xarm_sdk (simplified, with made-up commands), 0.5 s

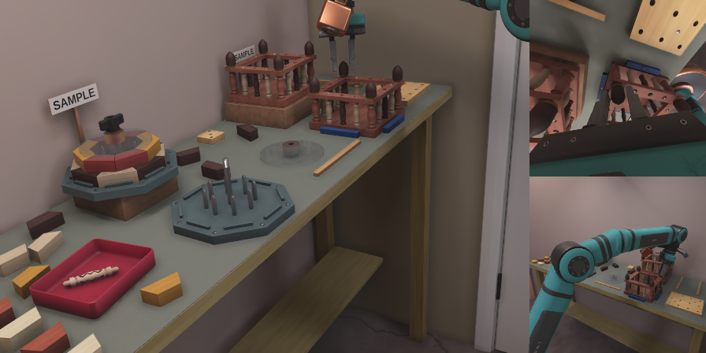R 866 -63 973, -18 17 -97, -69 -73 0, 30. Camera -127 950 1324, 73 -54 -41, -63 -77 -9
arm.set_servo_cartesian([865.7, -62.9, 973.5, 180.0, 14.1, -43.3])
arm.set_gripper_position(232)

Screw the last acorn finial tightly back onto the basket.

arm.set_servo_cartesian([864.4, -63.0, 972.6, 179.9, 13.9, -73.1])
arm.set_gripper_position(0)
